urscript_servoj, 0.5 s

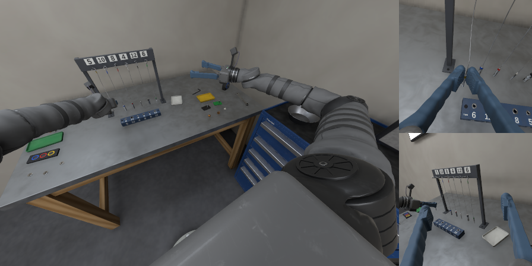R joints 50 78 -52 95 -13 24 -96, 663 -398 303, 82 57 0, 57 -82 0, 124. L joints 96 4 -127 52 -138 36 75, 879 50 131, 85 -7 -52, -9 -100 0, 3. Camera 88 -42 566, 58 -36 -73, -53 -85 0
servoj([0.8807, 1.3636, -0.9042, 1.6636, -0.2286, 0.4114, -1.6785]) # right
rq_move(0) # right
servoj([1.6812, 0.0747, -2.2162, 0.9019, -2.4057, 0.6305, 1.3048]) # left
rq_move(248) # left

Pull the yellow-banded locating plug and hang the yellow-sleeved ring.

servoj([1.5620, 0.0290, -2.1878, 0.7227, -2.4944, 0.5090, 1.3626]) # left
rq_move(255) # left
